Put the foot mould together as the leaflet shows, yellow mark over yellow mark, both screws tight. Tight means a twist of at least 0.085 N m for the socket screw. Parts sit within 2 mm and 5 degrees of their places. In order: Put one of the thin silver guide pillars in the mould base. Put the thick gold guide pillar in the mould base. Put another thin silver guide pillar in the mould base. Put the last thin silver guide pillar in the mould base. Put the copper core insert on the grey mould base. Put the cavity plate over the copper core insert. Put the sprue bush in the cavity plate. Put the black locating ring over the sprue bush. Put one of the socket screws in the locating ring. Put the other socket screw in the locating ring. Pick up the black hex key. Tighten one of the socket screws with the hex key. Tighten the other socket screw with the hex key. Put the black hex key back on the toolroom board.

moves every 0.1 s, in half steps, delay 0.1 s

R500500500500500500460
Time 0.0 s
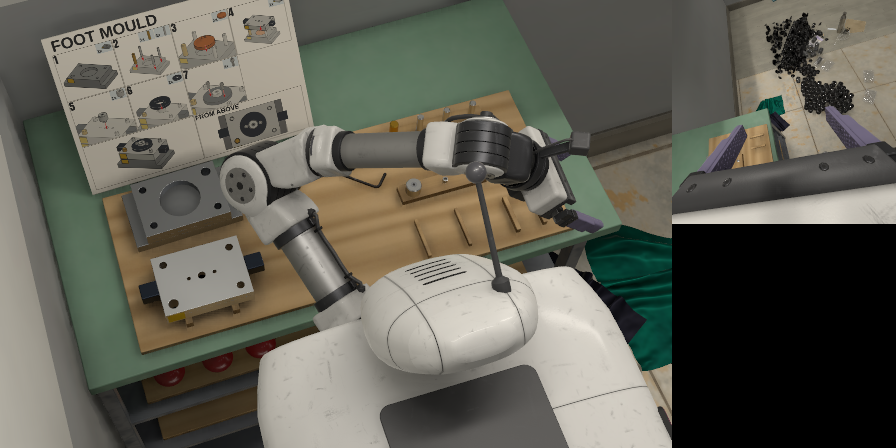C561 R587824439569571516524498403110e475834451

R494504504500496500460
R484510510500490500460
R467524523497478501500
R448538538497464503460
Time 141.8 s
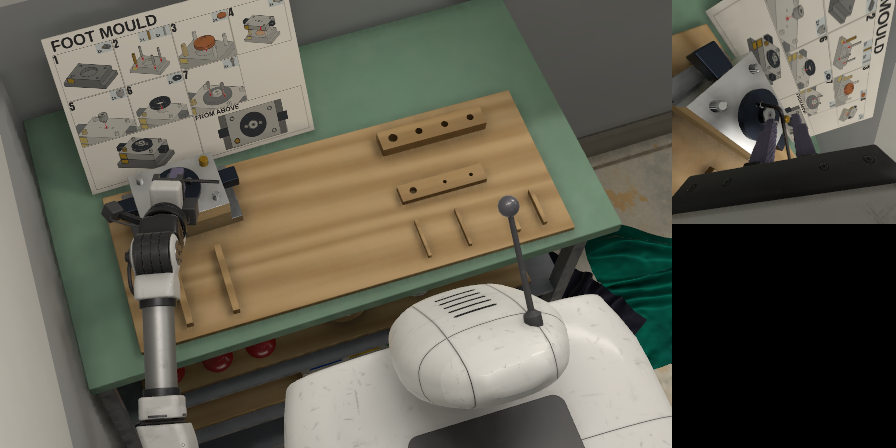C561 R437889485503549587501413549022e449888349

hold
R499498497
R499494489
R500490481496500501500
R500488475483500501500
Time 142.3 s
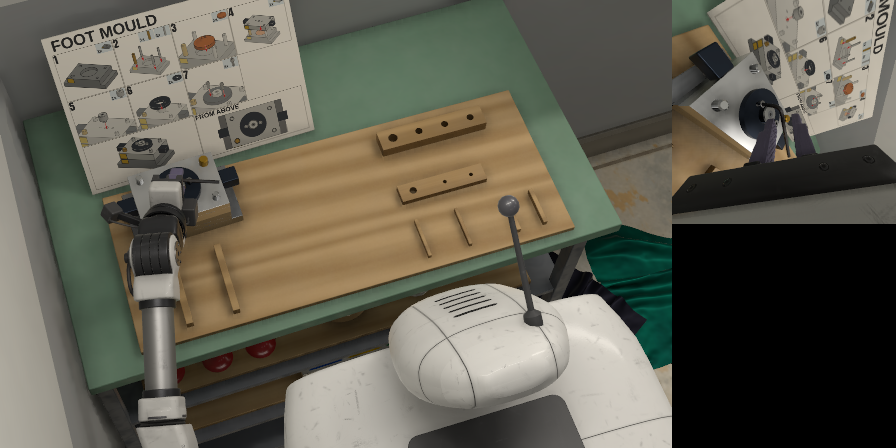C561 R437888484503550587501413550022e449887349

R490492472464500501500
R474498469444500503500
R457504476430500502500
R439512488422500502500
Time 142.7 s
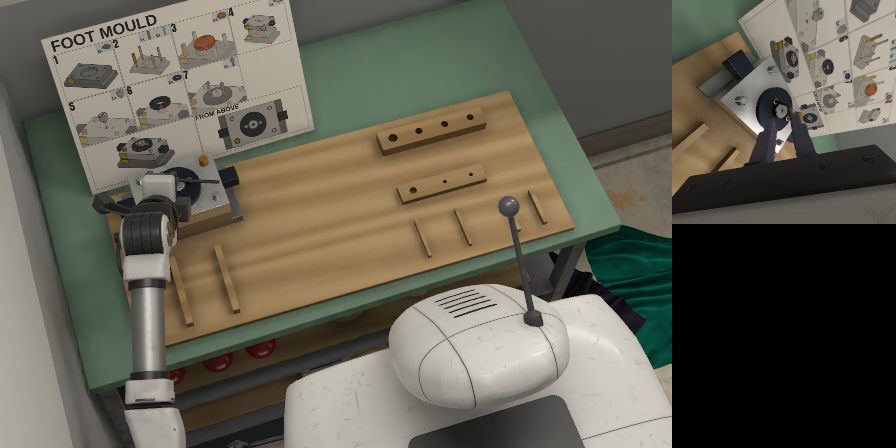C561 R433887478502572570502430572022e446874350

R445510501436500502500
R468506502466500502500
R490502499489500501500
hold
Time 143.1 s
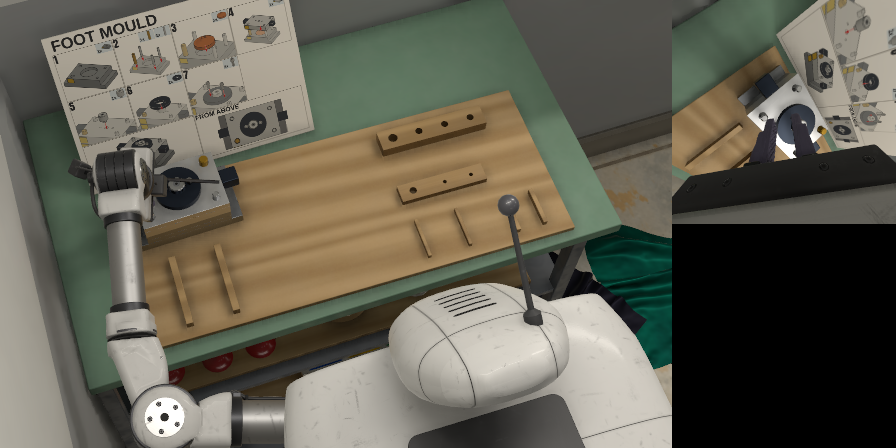C561 R425889478502591540503460591022e443855368

hold
hold
hold
R479512531477500501478
R466520560453500502500
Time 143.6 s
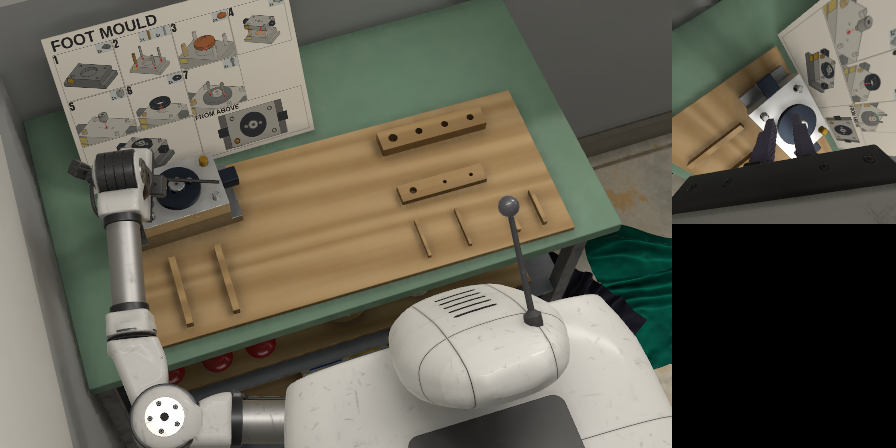C561 R425889478502592539503461592022e443855368

R489522585442500502500
R528518581446498504500
R566508557467498504500
R586504528487496502500
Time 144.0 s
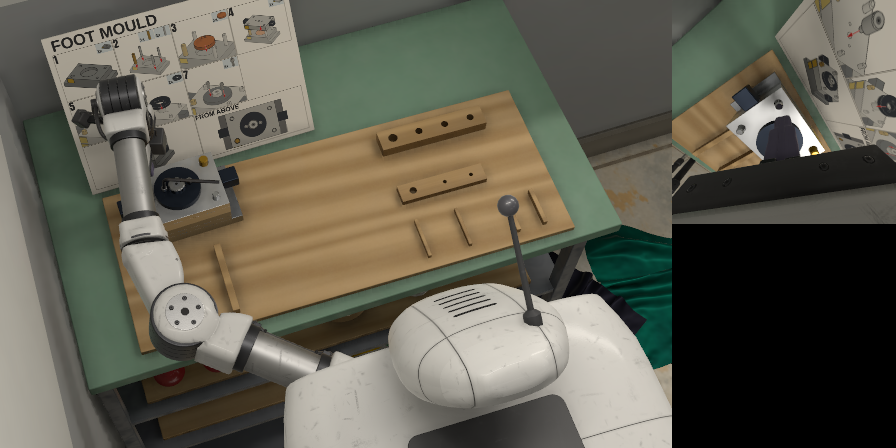C561 R425893493501600504502496600000e449847401

R582502480497496501500
R568500446500496500500e479498434
R532500420500496500500
R497500413500496500500
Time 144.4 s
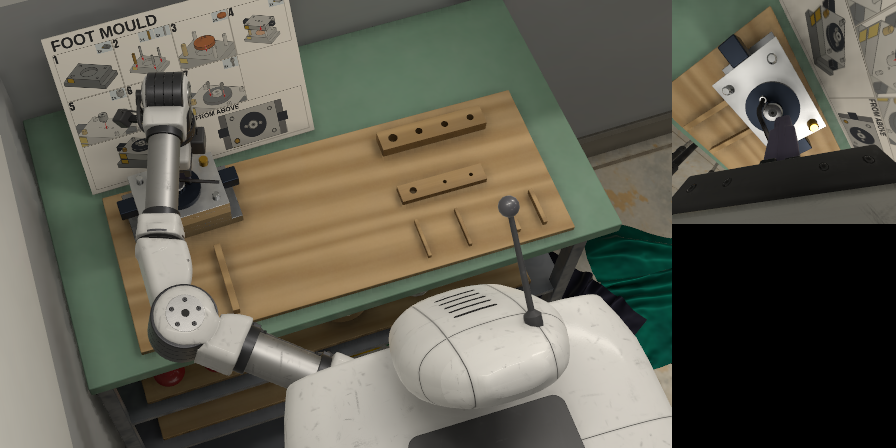C561 R440894488500600502500498600000e449845400

R455498426498496499500
R428500451499496497500
R414502493499496497500
R421502531500496500500
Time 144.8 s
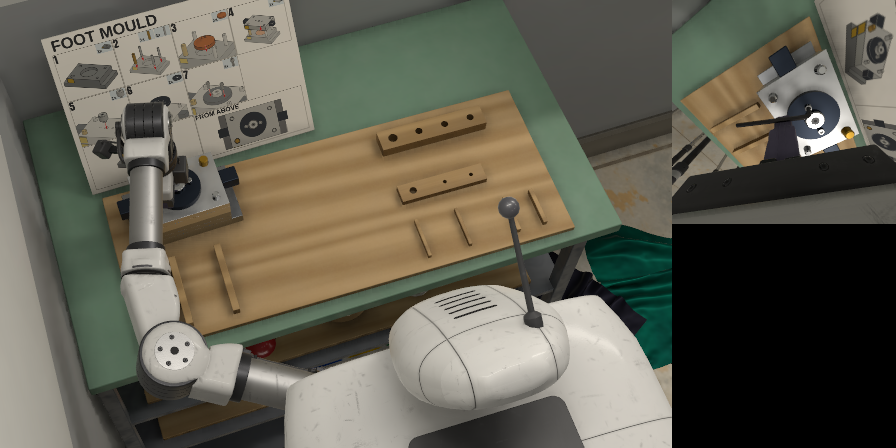C561 R430894475500600501497499600000e446845387

R447500567
R479500586500496500500
R523500585
R557498569501496503500
